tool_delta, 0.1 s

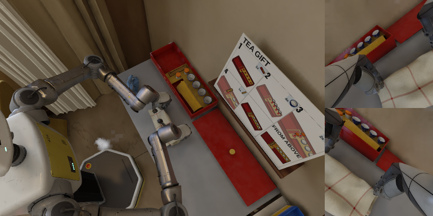R 27 1115 307, -16 98 -9, 86 18 48, 0, tips 17 43 135, 23 53 135, 6 54 135, -12 52 132. L -64 1115 481, -16 98 -9, -86 -18 -48, 0, tips 17 -42 133, 19 -57 134, 7 -48 68, -11 -47 61. Base. Camera 1169, -6 92 39, 100 6 0

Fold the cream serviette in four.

R500514508501500500500t503523490i498486494m499495497r500500500 L500487508498500500500t501487495i502512495m500500500r500500500 B500500500
